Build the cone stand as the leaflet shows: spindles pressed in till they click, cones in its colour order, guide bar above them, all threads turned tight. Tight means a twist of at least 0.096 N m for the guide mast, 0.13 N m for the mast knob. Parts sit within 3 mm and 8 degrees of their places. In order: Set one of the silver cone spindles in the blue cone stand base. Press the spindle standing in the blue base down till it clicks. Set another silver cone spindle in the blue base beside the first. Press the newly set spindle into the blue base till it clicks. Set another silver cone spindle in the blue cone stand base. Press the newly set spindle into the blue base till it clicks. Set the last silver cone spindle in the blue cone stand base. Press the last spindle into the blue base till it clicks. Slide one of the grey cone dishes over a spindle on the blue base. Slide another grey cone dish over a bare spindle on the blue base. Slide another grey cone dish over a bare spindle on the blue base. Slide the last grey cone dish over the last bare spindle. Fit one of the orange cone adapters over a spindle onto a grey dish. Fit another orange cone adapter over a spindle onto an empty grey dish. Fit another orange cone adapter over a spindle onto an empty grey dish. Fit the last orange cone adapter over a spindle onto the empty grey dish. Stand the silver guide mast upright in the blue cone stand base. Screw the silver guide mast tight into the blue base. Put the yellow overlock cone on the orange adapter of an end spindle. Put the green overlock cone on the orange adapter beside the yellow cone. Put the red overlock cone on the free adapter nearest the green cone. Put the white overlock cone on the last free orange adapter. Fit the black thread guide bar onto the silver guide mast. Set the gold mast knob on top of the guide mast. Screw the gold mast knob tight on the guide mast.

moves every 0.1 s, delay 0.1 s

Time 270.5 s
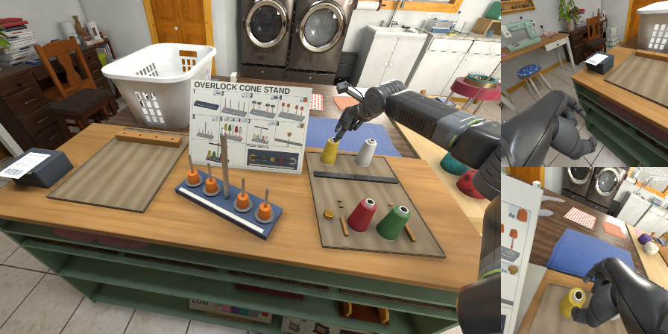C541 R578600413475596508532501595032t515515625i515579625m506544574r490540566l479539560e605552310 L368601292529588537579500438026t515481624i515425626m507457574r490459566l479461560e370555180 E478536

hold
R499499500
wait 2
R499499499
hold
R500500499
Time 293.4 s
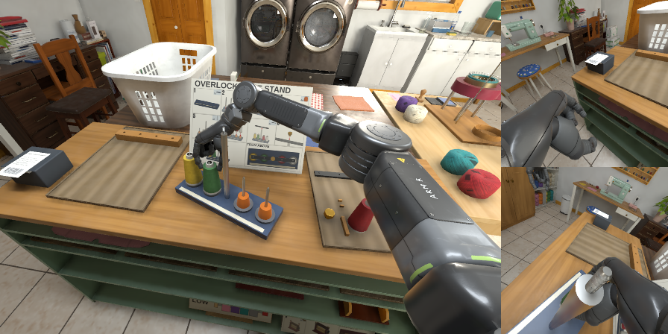C541 R473603368497596474401501514026t515518625i515574625m507545563r490542556l478542551e558559330 L369601292529588537579500438026t515481624i515425626m507457574r490459566l479461560e371555179 E478536

Rm500499506r500498503l500500503
Rm500498507r500499506l500499504
Rm500499507r500499504
Rm500500505l501497504
Rm500501504r500500502l501498503
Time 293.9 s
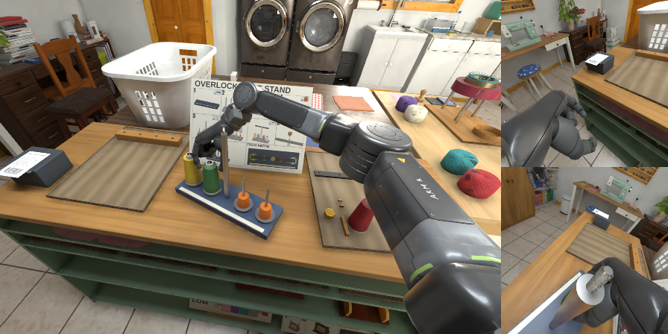C541 R474603368497596474401500514032t515514625i515579625m507543572r491540562l478540556e558559330 L369601292529588537579500438026t515481624i515425626m507457574r490459566l479461560e371555179 E478536

R502495499l501499503
R502483499r500500502
R501469500r500500502e498483501
R501455500r500500502l500500501e497476500
R501447499e494473500
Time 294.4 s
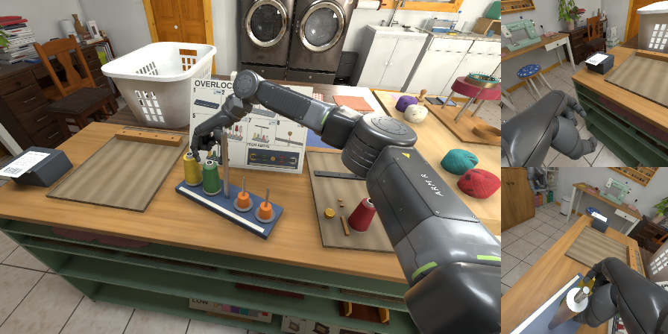C541 R474592368497596474401500514033t515514625i515579625m507544574r491540565l479539559e558553330 L369601292529588537579500438026t515481624i515425626m507457574r490459566l479461560e371555179 E478536

R501443499e492472499
R502443499e490472498
R508445501500501500500e494474497
R516449502500503500500e503475495
R533463505499506500500
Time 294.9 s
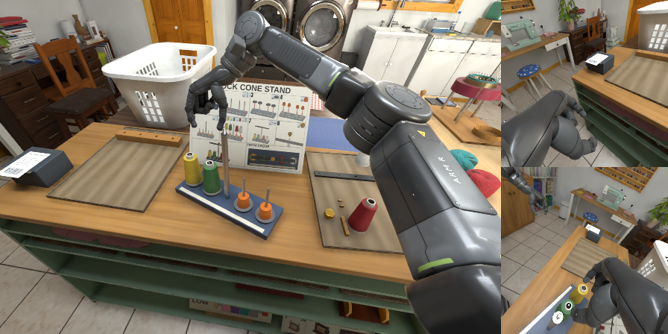C541 R477564369496597474401500516033t515514625i515579625m507544574r491540566l479539560e557539329 L369601292529588537579500438026t515481624i515425626m507457574r490459566l479461560e371555179 E478536

R547476507500507500500
R556491508500508500500
R557499506500508500500
R557506503500509500500e548506488
R555510500500509500500e548506484
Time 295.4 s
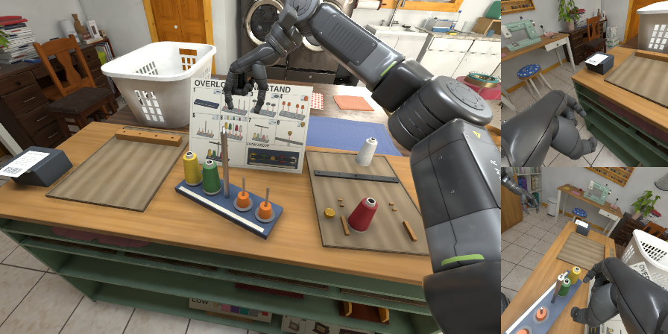C541 R503559372492597475405500530033t515514625i515579625m507544574r491540566l479539560e578539324 L369601292529588537579500438026t515481624i515425626m507457574r490459566l479461560e371555179 E478536

R555513497500509500500
R555515495500509500500
R554518492499510500500
R553518489499510500500
R551519486500510500500
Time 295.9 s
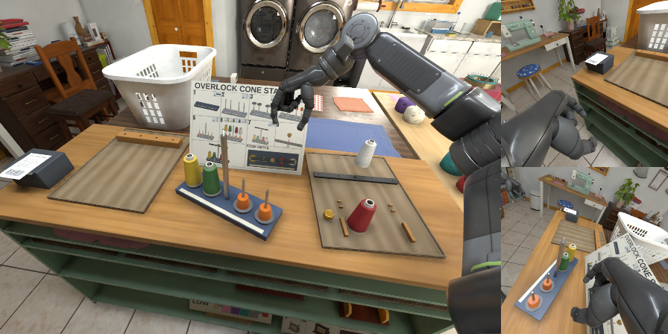C540 R530569370488596476412500547033t515514625i515579625m507544574r491540566l479539560e602547313 L368602292529588537579500438026t515481624i515425626m507457574r490459566l479461560e370555180 E478536

R550520484500510500500
R548522481500510500500
R547523478500510500500
R545523476500509500500
R544523475500509499500
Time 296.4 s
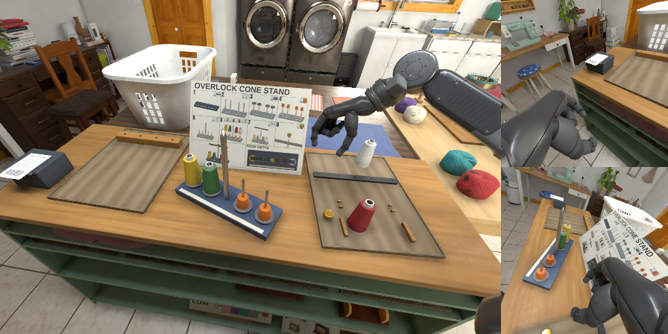C540 R555581360483597480422500562033t515514625i515579625m507544574r491540566l479539560e621553292 L368602292529588537579500438026t515481624i515425626m507457574r490459566l479461560e370555180 E478536

R542524474500509499500e524508454
R541525472499508500500e521509452
R538526472499507500500e517509454
R534524474500506500500
R526523479500505500500
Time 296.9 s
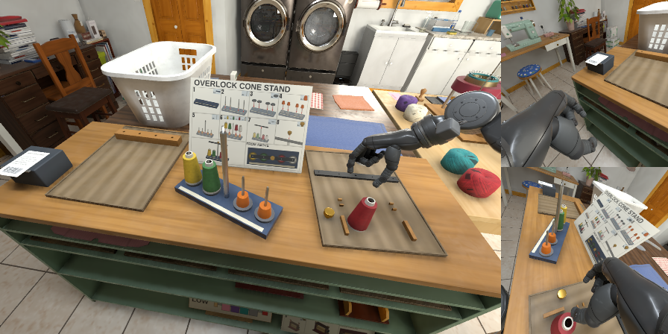C541 R576593345481597482431500572033t515514625i515579625m507544574r491540566l479539560e631556267 L368600292529588537579501438026t515481624i515425626m507457574r490459566l479461560e370555179 E478536

R519520485
R509512493500501500500
hold
hold
hold
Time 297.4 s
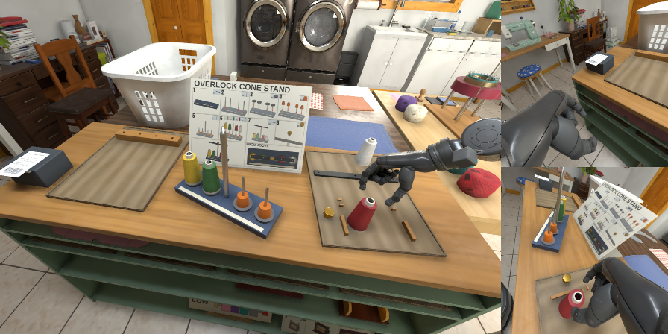C541 R581598341480597483433500574033t515514625i515579625m507544574r491540566l479539560e632556260 L368601292529588537579500438026t515481624i515425626m507457574r490459566l479461560e370555180 E478536

hold
hold
R499500501
R498500502
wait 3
R500508500
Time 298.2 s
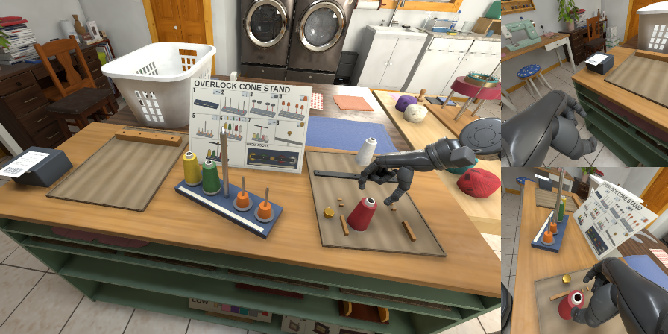C541 R580598342481597483433500574033t515514625i515579625m507544574r491540566l479539560e632556261 L369601292529588537579500438026t515481624i515425626m507457574r490459566l479461560e370555180 E478536

R500516500
R500520500
R500518500
R500515500
R500511500
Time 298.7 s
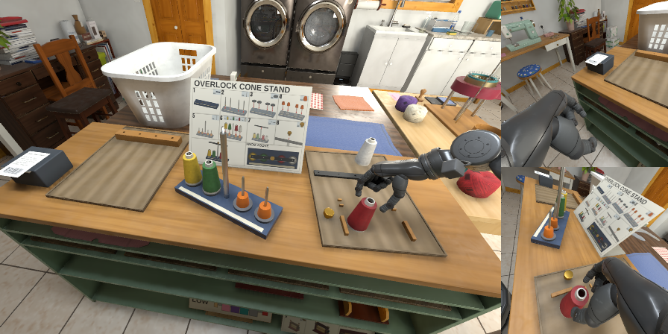C541 R580607341481597483433500574033t515514625i515579625m507544574r491540566l479539560e632556261 L368601292529588537579500438026t515481624i515425626m507457574r490459566l479461560e370555180 E478536

R500506501
hold
hold
hold
Rt500505500i500495500
hold
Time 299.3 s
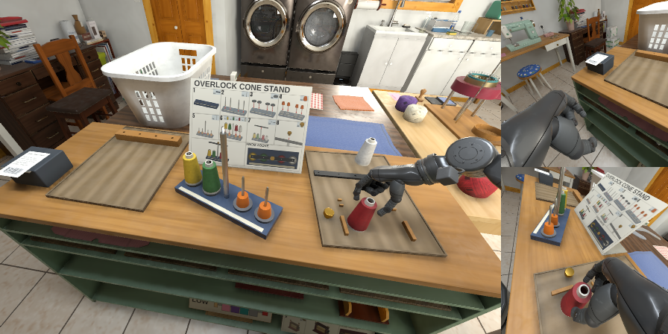C541 R581609341481597483433500574031t515515625i515578625m507544574r491540566l479539560e632556261 L368601292529588537579500438026t515481624i515425626m507457574r490459566l479461560e370555180 E478536

Rt500505500i500495500
Rt500504500i500495500
Rt500504500i500495500
Rt500504500i500499500
Rt500503499i501496499
Rt500508498i501491498m500500498r499500498l500501498
Rt501511498i502487498m500500497r500500497l501500497
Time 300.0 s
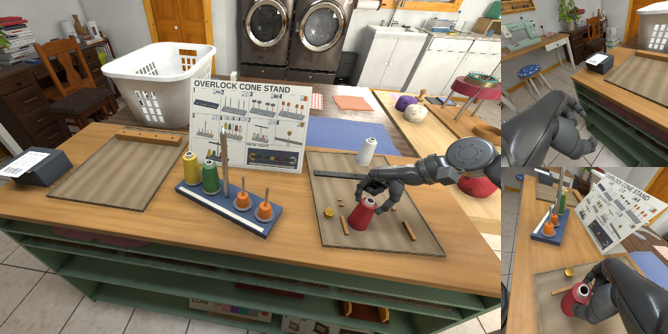C541 R581609341481597483433500574023t515520624i515572625m507544574r491540566l479539560e632556261 L368601292529588537579500438026t515481624i515425626m507457574r490459566l479461560e370555180 E478536

Rt501511498i501489498m500500497r500500497l501500497
R498492500500501500500t501512498i501488498m500500497r500500497l501500497
R497480501m500500497r500500497
R490468502m500500497r500500497l500500498
R478461503499501499500m500500497r500500497l500500498e499503510
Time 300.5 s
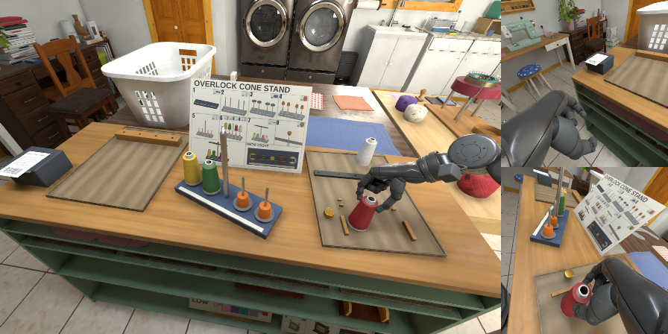C541 R580604342480597483434500575022t515521624i515571625m507544569r490540561l479539555e632555261 L368601292529588537579500438026t515481624i515425626m507457574r490459566l479461560e370555180 E478536

R467460505499502500500
R460463507500503500500m500500497r500501498l500501498
R456468507500503500500
R453471507500503500500m500500497
R452474508500503500500m500501498r499501499l500501499
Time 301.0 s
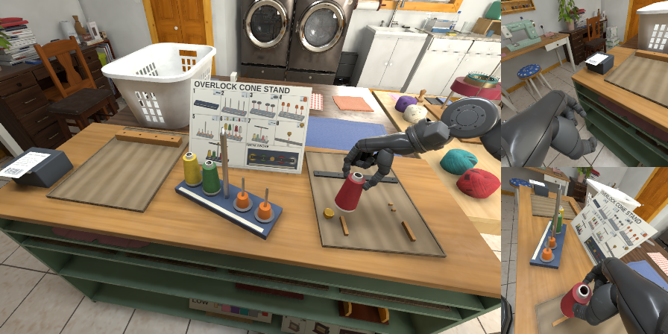C541 R561586344480597484437500578022t515521624i515571626m507544565r491541557l479540552e629555274 L368601292529588537579500438026t515481624i515425626m507457574r490459566l479461560e370555180 E478536

R451476508500503500500
R451478508500503500500
R449479508500503501500r500501499l500501499
R449481507500503501500
R449483507500503500500
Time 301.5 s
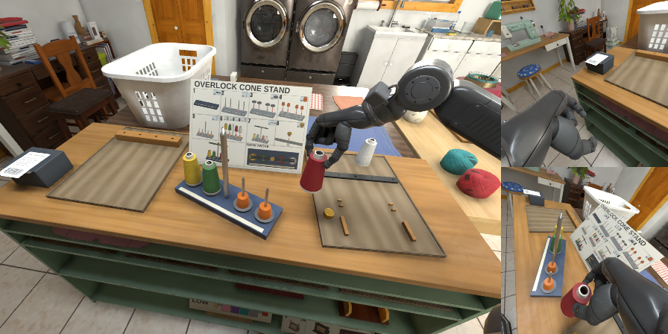C541 R535574348479597484441500581022t515521624i515571626m507545563r490542556l478542551e619552295 L368601292529588537579500438026t515481624i515425626m507457574r490459566l479461560e370555180 E478536

R448486508500504500500e469487539
R448489508e466486536
R449492507501503500500e464487533
R451498507e463491530
R459506506500502501500e469496523
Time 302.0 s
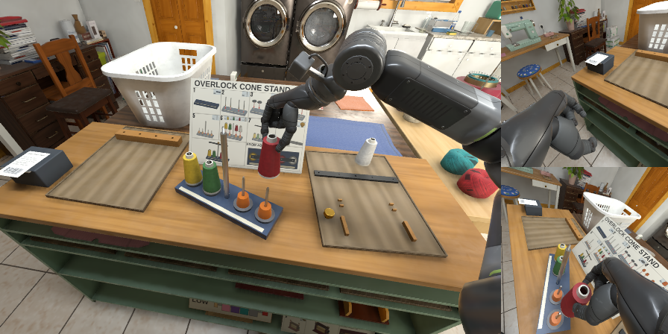C541 R509568352479597486446501584022t515521624i515571626m507545563r490542556l478542551e601545313 L369601292529588537579500438026t515481624i515425626m507457574r490459566l479461560e370554179 E478536

R473514504500502501500e480501514
R487515501
R496507500
hold
hold
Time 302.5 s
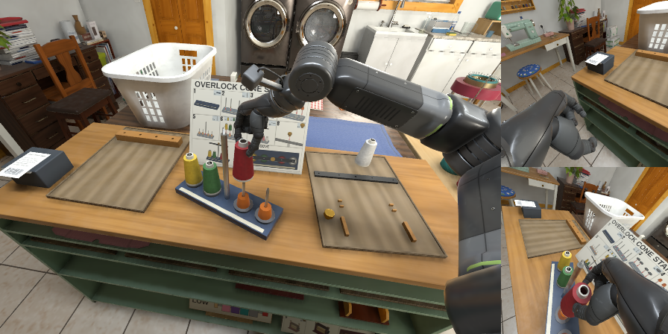C541 R498574354478597486448500585022t515521624i515571626m507545563r490542556l478542551e595546317 L369601292529588537579500438026t515481624i515425626m507457574r490459566l479461560e370555180 E478536

hold
hold
hold
R503499499
hold
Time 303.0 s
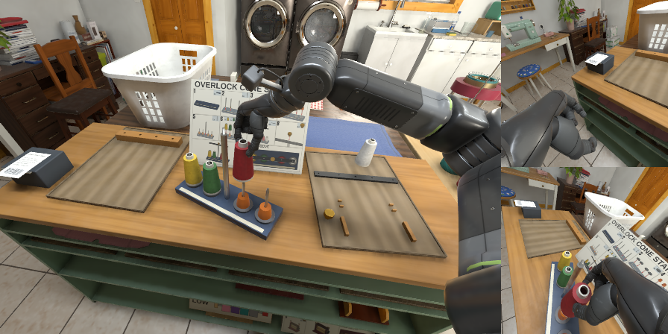C541 R498574354478597486448500585022t515521624i515571626m507545563r490542556l478542551e596546317 L369601292529588537579500438026t515481624i515425626m507457574r490459566l479461560e370555180 E478536

hold
hold
R500512500
R499525500
R500533500
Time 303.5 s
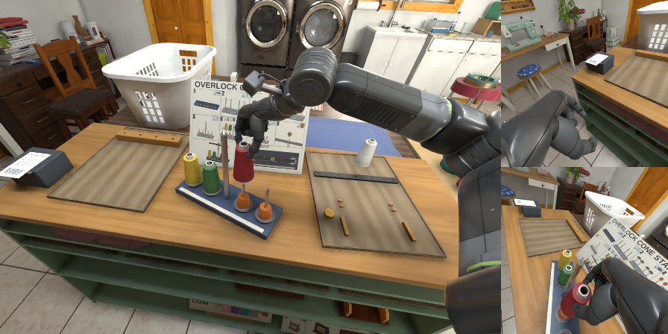C541 R498579354478597486448500585022t515521624i515571626m507545563r490542556l478542551e596549317 L369601292529588537579500438026t515481624i515425626m507457574r490459566l479461560e370555180 E478536

R501534500
R501534500
R501530499
R501527499e502507499
R501524500
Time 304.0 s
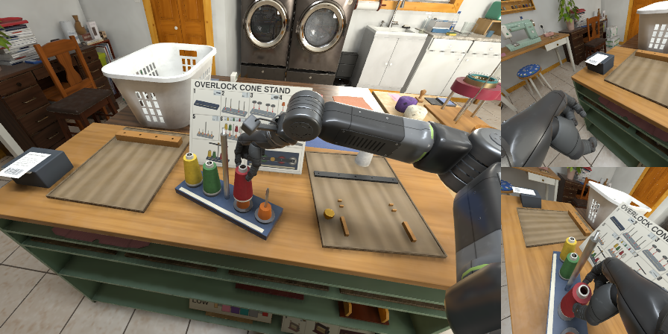C541 R498596354478597486448500585022t515521624i515571626m507545563r490542556l478542551e597555316 L369601292529588537579500438026t515481624i515425626m507457574r490459566l479461560e370555180 E478536

R501520500
R501516500
R501509499
hold
hold
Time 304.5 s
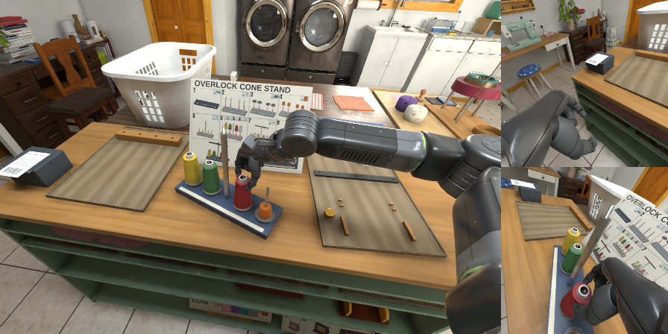C541 R498603354478597486448500585022t515521624i515571626m507545563r490542556l478542551e598557316 L369601292529588537579500438026t515481624i515425626m507457574r490459566l479461560e370555179 E478536

hold
Rt501506499i501494499
Rt500501500i500499500
Rt500499500i500501500
Rt500499500i500502500
Rt500498500i500502500
Rt500497500i500503500
Rt500494500i500507500m500499504r500500503l500499503
Rt500496500i500505500m500499506r500499504
Rt500498500m500500506r500498507l501498506
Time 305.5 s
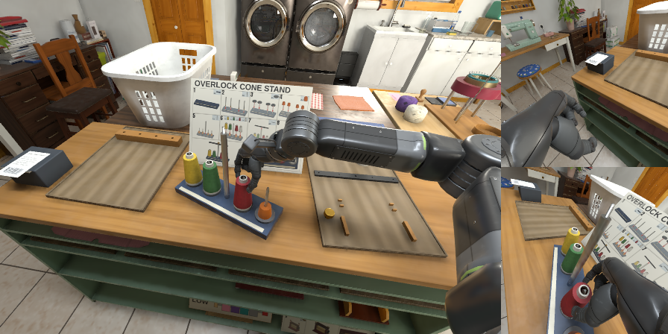C541 R498603354478597486448500585033t515514624i515579626m507544567r490542558l478541553e598557316 L369601292529588537579500438026t515481624i515425626m507457574r490459566l479461560e371555179 E478536

Rm499500506l500499503
Rm499499505r500500504l500500503
Rr500500502l500500502
R505493502500501500500m500500502r500500502
R512484506500503500500r500500502
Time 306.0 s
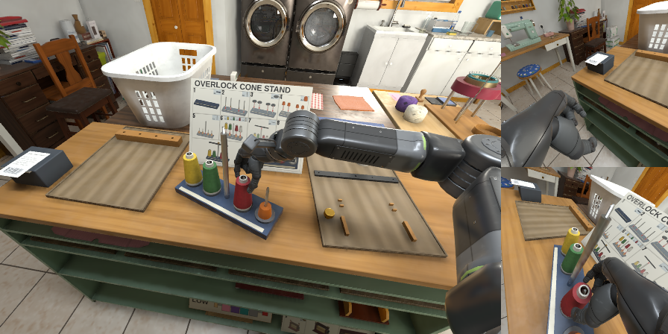C541 R499602354478597486448500585033t515514624i515579626m506543574r490540565l478540558e598556316 L369601292529588537579500438026t515481624i515425626m507457574r490459566l479461560e371555179 E478536

R524479511500507500500l501500501
R537481517500510500500
R545485522500512500500l500499501
R548487524500514500500l500499501
R548490524500516500500e520495481
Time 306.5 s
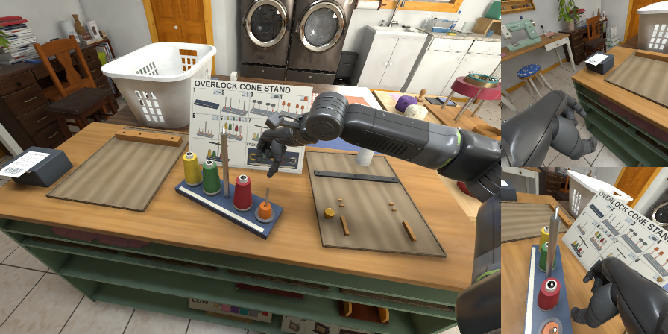C541 R517593363476597490464500593033t515514624i515579626m506544574r490540566l478539560e607554308 L369601292529588537579500438026t515481624i515425626m507457574r490459566l479461560e370555179 E478536

R548492524500517500500
R548493524500517499500
R548494523500517499500
R548494523500518500500
R548495524500519500500
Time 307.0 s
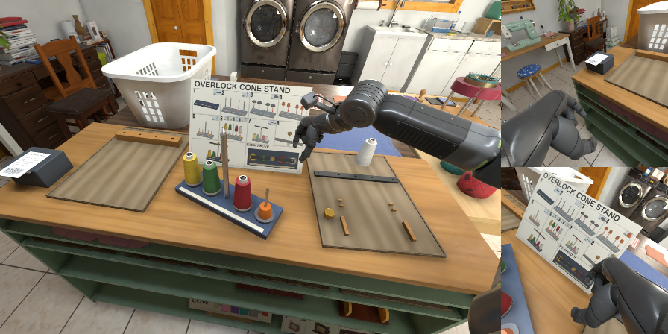C541 R542590376474597498495501600033t515514624i515579626m506544574r490540566l479539560e615554300 L368601292529588537579500438026t515481624i515425626m507457574r490459566l479461560e370555180 E478536

R547496524500519500500
R546497523501519499500
R545497522501519499500
R546497523500519499500
R547499523500518500500e500496501
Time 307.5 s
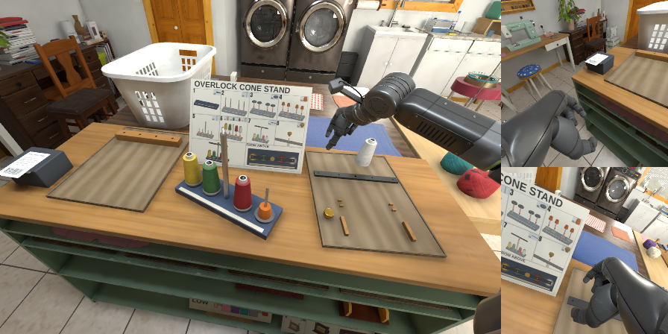C541 R566589389475597507529501596033t515514624i515579626m506544574r490540566l479539560e617554298 L368601292529588537579500438026t515481624i515425626m507457574r490459566l479461560e370555180 E478536

R547500524500518500500
R548500524501519500500
R546502523500517499500
R547503523500516499500
R547504524500516499500
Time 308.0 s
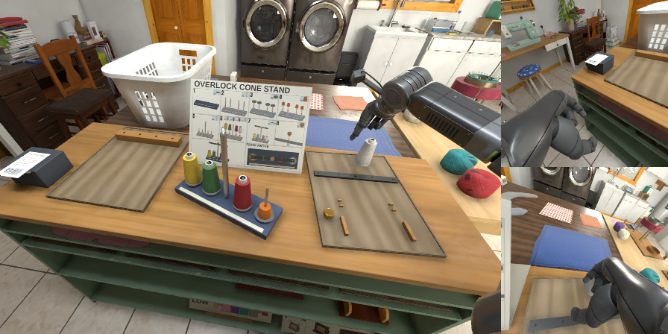C541 R591590401478597514557501582033t515514624i515579626m506544574r490540566l479539560e615553300 L368601292529588537579500438026t515481624i515425626m507457574r490459566l479461560e370555180 E478536

R546507524501515499500
R542511522501513499500
R535515518501511499500
R524518512501508500500
R513515507501505500500
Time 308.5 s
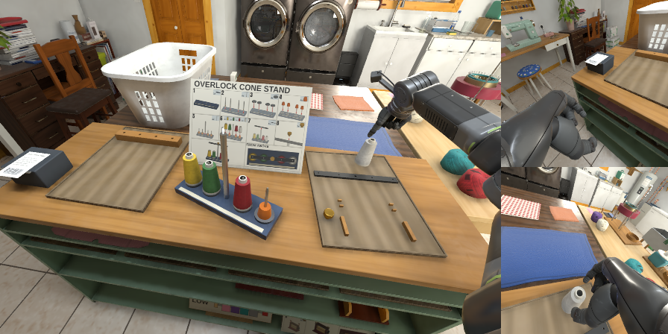C541 R611597412482597519574501568033t515514624i515579626m506544574r490540566l479539560e609555307 L368601292529588537579500438026t515481624i515425626m507457574r490459566l479461560e370555179 E478536

Re498498502
R500500500
hold
R500499499
hold
hold
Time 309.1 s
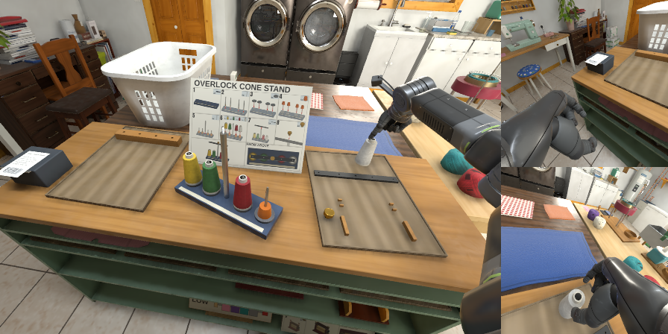C541 R613598412483597520575500566033t515514624i515579626m506544574r490540566l479539560e608554307 L368601292529588537579500438026t515481624i515425626m507457574r490459566l479461560e370555179 E478536

R499499499
hold
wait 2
R500507500
R500516500
R500520500
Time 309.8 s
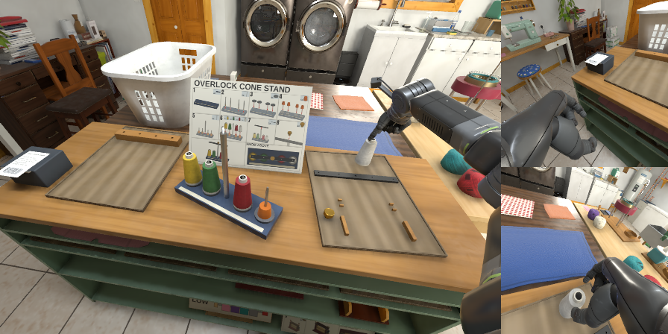C541 R613602412483597519575500566033t515514624i515579626m506544574r490540566l479539560e608555307 L369601292529588537579500438026t515481624i515425626m507457574r490459566l479461560e370555179 E478536

R500517500
R500514499
R500510499
R500505499
hold
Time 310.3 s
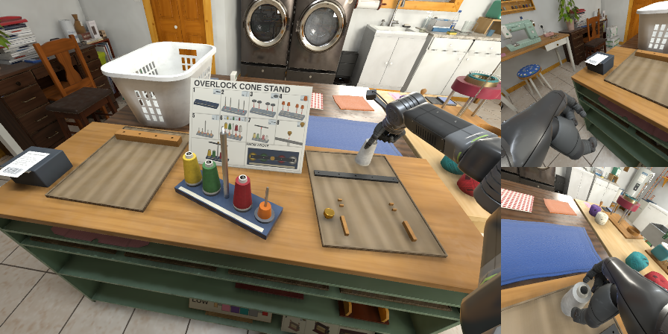C541 R613609412483597520575500566033t515514624i515579626m506544574r490540566l479539560e608558307 L369601292529588537579500438026t515481624i515425626m507457574r490459566l479461560e370555179 E478536

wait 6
Rt500505500i500495500
hold
Rt500505500i500494500
Rt500504500i500494500
Rt500504500i500494500
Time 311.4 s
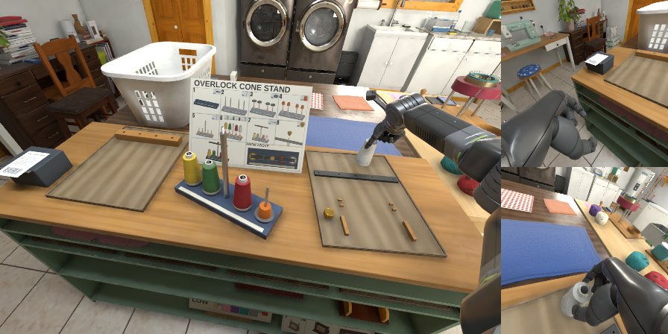C541 R613609412483597520575500566025t515519625i515574626m506544574r490540566l479539560e608558307 L369601292529588537579500438026t515481624i515425626m507457574r490459566l479461560e370555179 E478536

Rt500504500i500498500
Rt500502499i500496499
Rt500506499i501491498m500500498r500500498l500500498
Rt501510498i502486497m500500497r500500497l501500497
R499498499t501512498m500500497r500500497
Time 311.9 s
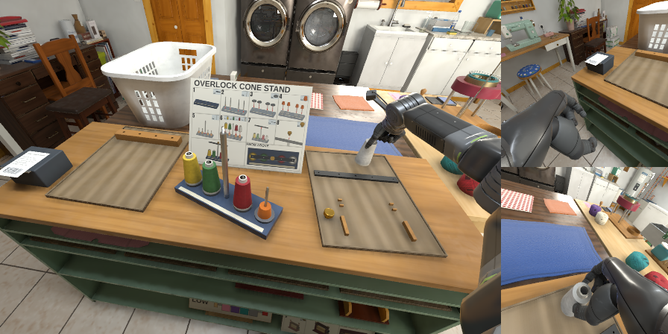C541 R613609412483597520575500566022t515520624i515571625m506544573r490540565l478539559e608558307 L369601292529588537579500438026t515481624i515425626m507457574r490459566l479461560e370555179 E478536

R498492498500499500500t501513498m500500497r500500497l501501497
R495482496500498500500m500500497r500500497
R487473491500495500500m500500497r500500497l500500498
R475470483500490500500m500500497r500500497l500500498
R467471476500487500500
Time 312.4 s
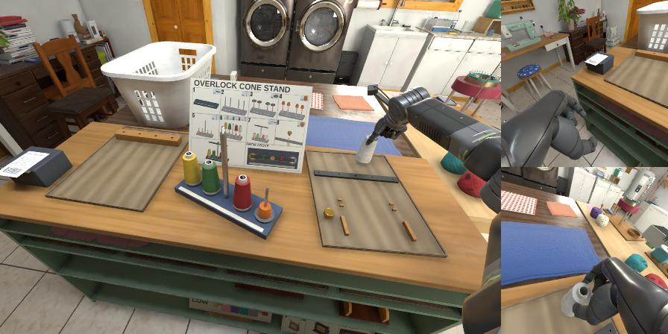C541 R609601410482597518571500570022t515521625i516570625m506544568r490540560l479540555e612555303 L369601292529588537579500438026t515481624i515425626m507457574r490459566l479461560e370555179 E478536

R462474473499484500500m500500497r500501497l500501498
R461477473499483500500
R460478473500482500500m500500497l500501498
R461480474500481500500m500501498r499501499
R462481474499481501500
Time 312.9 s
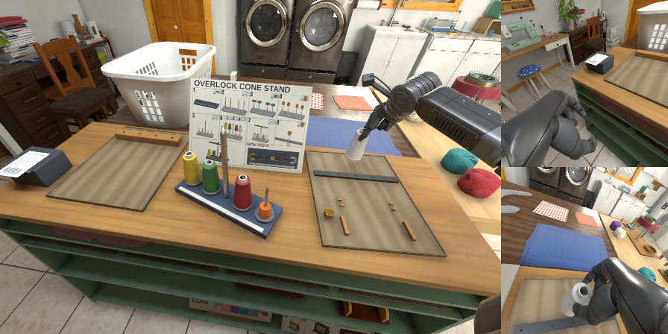C541 R589589396478597513548499588022t515521625i516570625m506544564r490541557l478541552e619554295 L369601292529588537579500438026t515481624i515425626m507457574r490459566l479461560e370555179 E478536

R463483475499481501500
R463483476500481501500t502512497r500501499l500501500
R465485476500481500500
R465486477499482500500e502495498
R465486477499482500500
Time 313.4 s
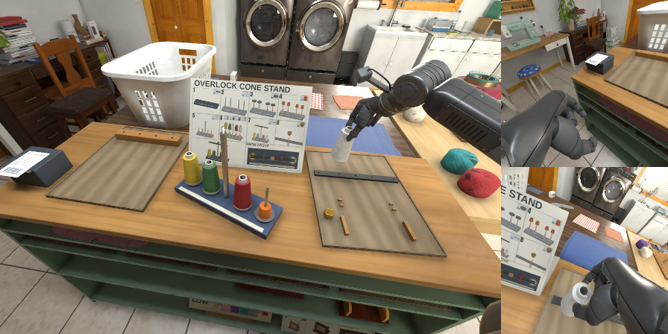C541 R570581383475597505517499599022t515521624i516570625m506545563r490542556l478542551e621553292 L369601292529588537579500438026t515481624i515425626m507457574r490459566l479461560e370554179 E478536

R464486477500481501500
R465487476500481501500
R465487477499481500500
R464487476499482500500
R462488475500482500500
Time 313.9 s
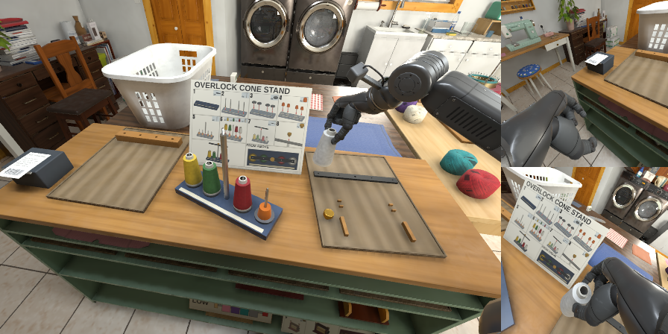C541 R552575371475597495483500599022t516521624i516570625m506545563r490543556l478542551e619552294 L368601292529588537579500438026t515481624i515425626m507457574r490459566l479461560e370555180 E478536

R461488475500482501500
R460489474499481501500e492494512
R459490473499482500500e491494513
R457491471500482500500e488494515
R458495471500484500500e488495515
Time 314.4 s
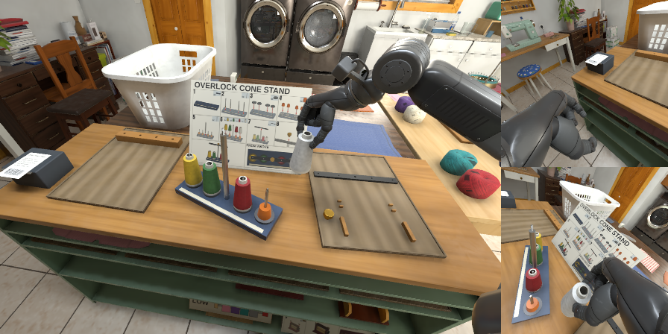C541 R531570357478597488452500588022t516521624i516570625m506545563r490543556l478542551e614550301 L368601292529588537579500438026t515481624i515425626m507457574r490459566l479461560e370555180 E478536

R460498473500486501500
R467505477499488501500
R476511483499491500500
R487512491500495500500
R495506496
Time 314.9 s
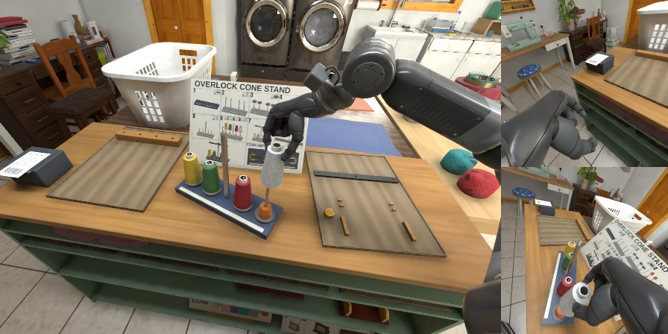C541 R514572345481597483434501576022t516521624i516570625m506545563r490543556l478542551e609549306 L369601292529588537579500438026t515481624i515425626m507457574r490459566l479461560e370555180 E478536

R500501499
hold
hold
hold
hold
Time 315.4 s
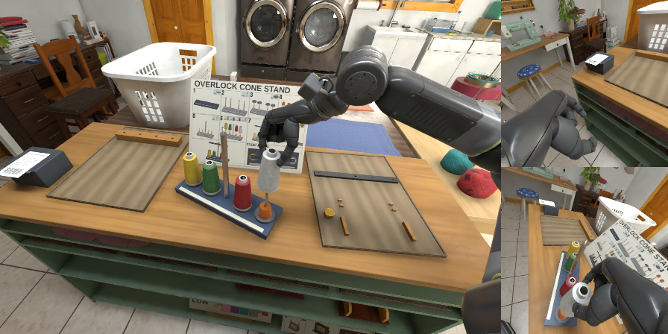C541 R514573344481597483434500575022t516521624i516570625m506545563r490543556l478542551e609549306 L369601292529588537579500438026t515481624i515425626m507457574r490459566l479461560e370555179 E478536

R501499501
hold
hold
hold
R500512500
R500526501
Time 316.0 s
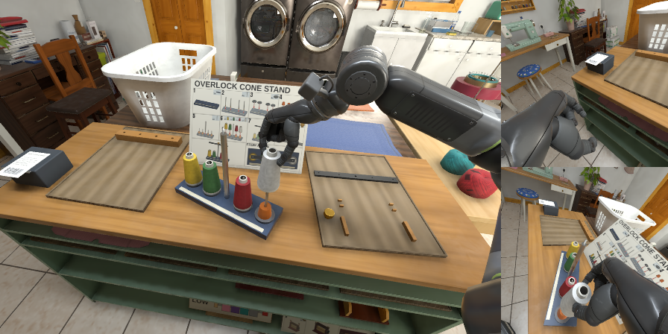C541 R514575345481597483434500575022t516521624i516570625m506545563r490543556l478542551e609550306 L369601292529588537579500438026t515481624i515425626m507457574r490459566l479461560e370555180 E478536

R501534501
R501536501
R501534500
R501531500
R501528499
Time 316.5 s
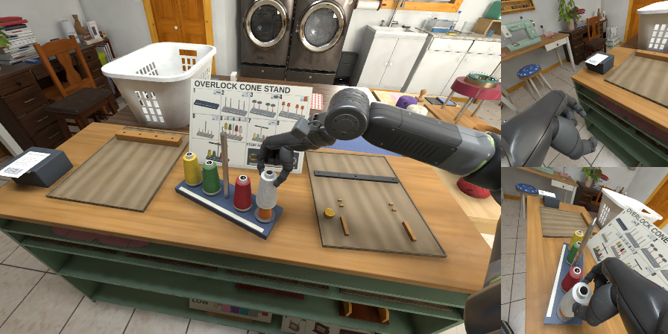C541 R514593345481597483434501575022t516521624i516570625m506545563r490543556l478542551e611555304 L369601292529588537579500438026t515481624i515425626m507457574r490459566l479461560e370555180 E478536

R500525499500500500500
R500521500
R500516500
R501509500
hold
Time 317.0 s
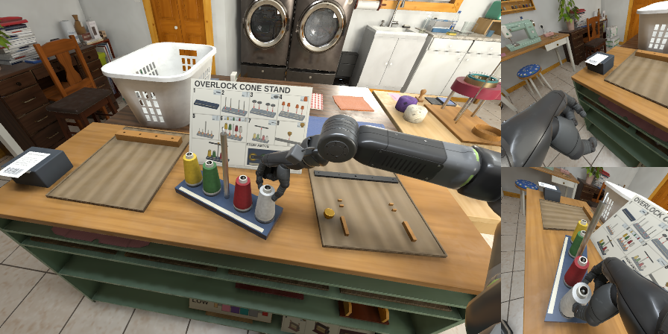C541 R514603345481597482434501575022t516521624i516570625m506545563r490543556l478542551e612558304 L369601292529588537579500438026t515481624i515425626m507457574r490459566l479461560e370555179 E478536

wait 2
Rt501509499i501491498
Rt500503500i500497500
Rt500499500i500501500
Rt500499500i500501500
Rt500498500i500502500
Rt500498500i500502500
R500500500t500495500i500507500m500500502r500499501l500499501
Rm500499506r500497503l500500503
Rt500498500m500500506r500498506l500499504
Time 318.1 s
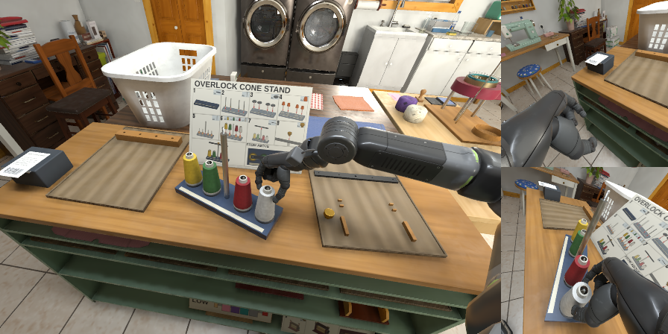C541 R514603345481597483434501575031t516515624i515578626m506544566r490541558l478541552e612558304 L369601292529588537579500438026t515481624i515425626m507457574r490459566l479461560e370555180 E478536

Rm500500506l501497504
Rm500500505r500500503l501498504
Rm500499504r500500502l501499503
R500497500r500500502
R500490500m500500501r500500502l500500502e499494501
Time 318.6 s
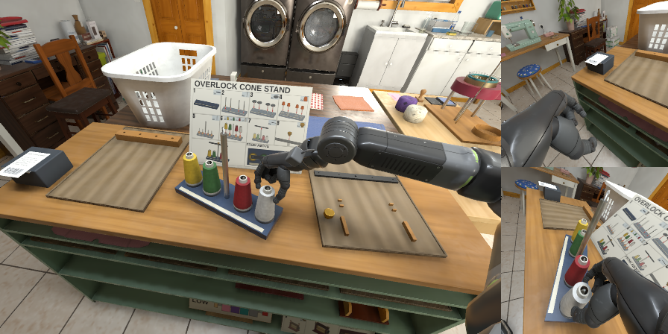C541 R514603345481597483434501575032t516515624i515579626m506543573r490540564l479539558e612558304 L369601292529588537579500438026t515481624i515425626m507457574r490459566l479461560e370555180 E478536

R501483500m500500501r500500502
R501479500r500500502
R501480500
R500487500
R500495500
